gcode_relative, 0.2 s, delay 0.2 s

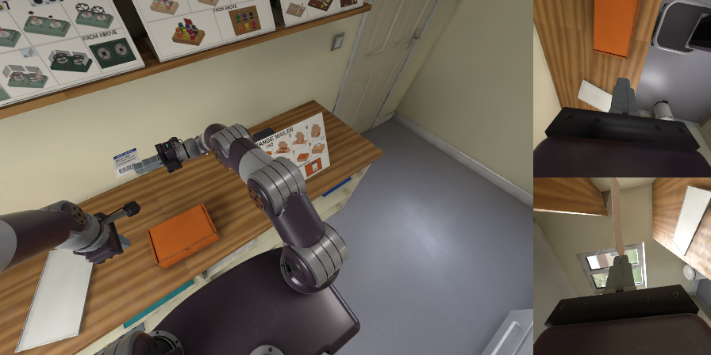R 573 94 381, 3 100 1, 1 1 -100, 0. L 352 190 366, 20 0 -98, -98 0 -20, 0. Base. Head -32 54. Camera 5 -36 915, 49 -30 -81, -52 -85 0

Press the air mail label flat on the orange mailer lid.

T1 G91 G1 X-25.1 Y-17.8 Z-34.3
T2 G91 G1 X34.9 Y-6.2 Z-27.7 A0.2 B1.0 C0.0 S0.0
M100 (base) -0.3 -0.3 0.0
